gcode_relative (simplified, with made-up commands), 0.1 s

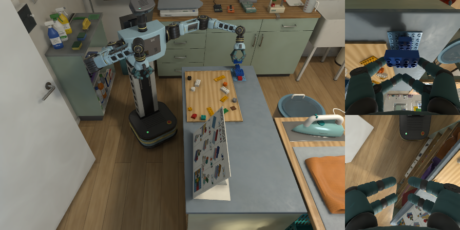R 415 -178 1146, 0 0 -100, 0 100 0, 19, tips 19 -18 109, 19 17 109, -19 17 109, -19 -17 109. L 406 631 962, 44 -26 -86, 52 86 0, 57, tips 18 35 130, 19 -38 131, -19 -6 124, -19 6 124. Base. Camera 1472 -561 2037, -58 32 -75, 50 86 -3

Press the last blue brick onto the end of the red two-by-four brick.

T1 G91 G1 X-0.3 Y0.2 Z0.2 A0.0 B0.0 C0.0 S19.0
T2 G91 G1 X0.0 Y0.0 Z0.0 A0.0 B0.0 C0.0 S41.6
M100 (base) 0.4 -0.3 0.0
